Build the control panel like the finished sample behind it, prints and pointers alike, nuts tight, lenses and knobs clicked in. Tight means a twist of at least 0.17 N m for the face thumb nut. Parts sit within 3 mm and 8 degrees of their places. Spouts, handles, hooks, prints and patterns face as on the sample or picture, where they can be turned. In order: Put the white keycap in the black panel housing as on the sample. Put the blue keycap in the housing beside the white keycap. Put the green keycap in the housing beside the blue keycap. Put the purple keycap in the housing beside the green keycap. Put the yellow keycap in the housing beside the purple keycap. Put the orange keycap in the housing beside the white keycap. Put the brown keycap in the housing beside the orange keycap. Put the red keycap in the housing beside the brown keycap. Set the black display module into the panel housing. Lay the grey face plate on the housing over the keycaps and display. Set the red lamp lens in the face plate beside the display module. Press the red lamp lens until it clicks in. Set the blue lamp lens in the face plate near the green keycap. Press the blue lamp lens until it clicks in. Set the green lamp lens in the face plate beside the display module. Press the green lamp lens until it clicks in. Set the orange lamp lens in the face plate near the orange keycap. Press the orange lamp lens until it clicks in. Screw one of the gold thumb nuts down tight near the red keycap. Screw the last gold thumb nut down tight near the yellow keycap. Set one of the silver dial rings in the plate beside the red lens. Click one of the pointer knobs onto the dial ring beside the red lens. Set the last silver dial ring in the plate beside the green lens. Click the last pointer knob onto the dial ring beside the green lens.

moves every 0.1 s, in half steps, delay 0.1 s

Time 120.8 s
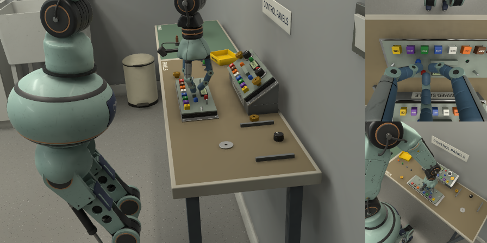C525 R503616561499600500543500590026t500477647i518510646m483510646e456482574

R514496625
R515500631
R516500636
R516502636
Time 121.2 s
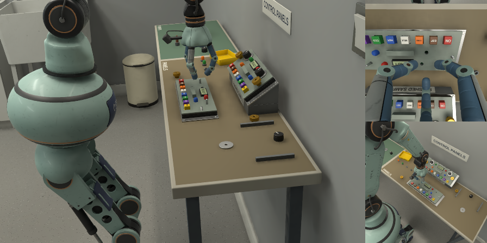C525 R506616589499600499543501590038t500473647i523514647m476514646e457482585

R516502638
R517502640
R516500638502498498500
R516502636
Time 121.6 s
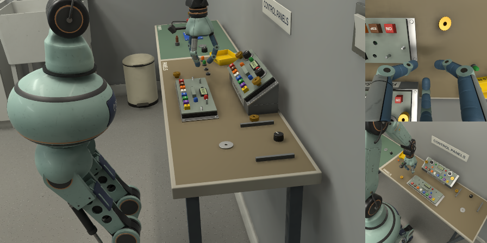C525 R509616619500600499542501591038t500473647i523514647m476514646e460485597

R515504631
R514514615
R512524594
R509524559
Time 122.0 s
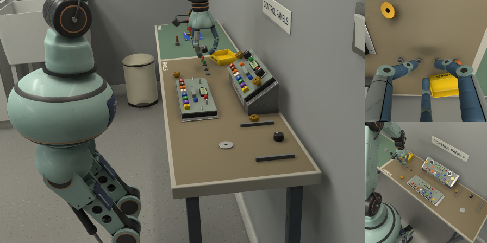C525 R512618643500600499542501591038t500473647i523514647m476514646e464492609

R504518529
R502510511
hold
hold
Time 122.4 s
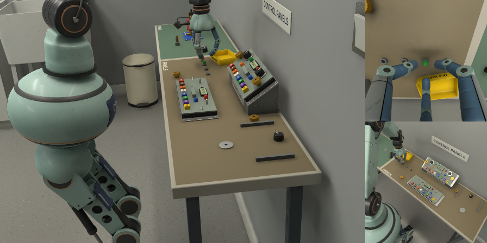C525 R512621647500600500542500591038t500473647i523514647m476514646e466494612

hold
R500510498t500506500i496497500m504498500
R500518498
R500526498t500506500i495497500m504498500
R500528498t500506500i495498500m504498500
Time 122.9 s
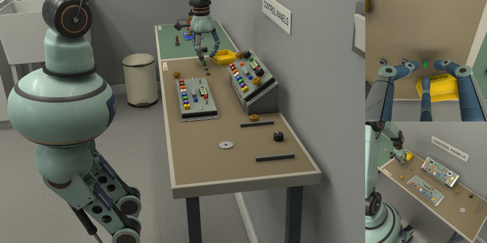C525 R512623647500600500542500591030t500478647i520511647m479512646e468496613

R498524498t500506500i495498500m504498500
R498516498t500506500i495497500m504498500
Rt500506500i495497500m504498500
R500502500t500506500i495497500m504497500
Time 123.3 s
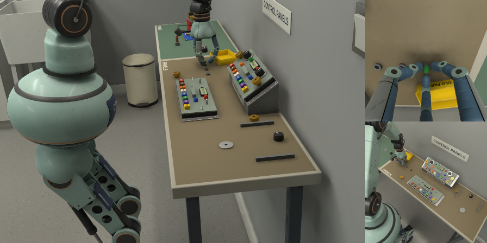C525 R512628647500600500542500591018t500485647i515509647m483510646e469498614

Rt500506500i495497500m504497500
Rt500501499i495497499m504497500
Rt500500499i499499499m504498500
Rm504498500
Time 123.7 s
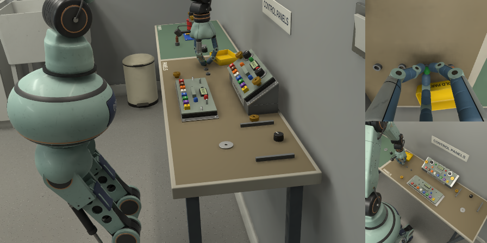C525 R512628647500600500542500591010t500488647i512507648m487507647e469497614

Rt500505498i495497497m503499498
Rt500509497i490495496m506497497
Rt500507497i491495496m504498497
Rm505497497
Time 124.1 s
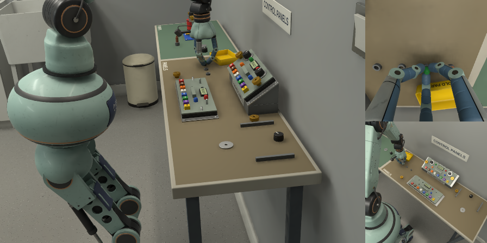C525 R512628647500600500542500591008t500489647i511507647m489507647e469498614

R500496500
R500490500i493495496
R500482500
R500478500
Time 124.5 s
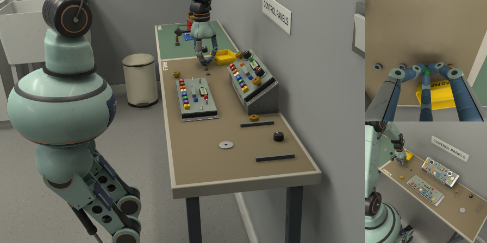C525 R512627647500600500542500591008t500489647i511507647m488507646e468496613

R500480500
R500484500
hold
hold
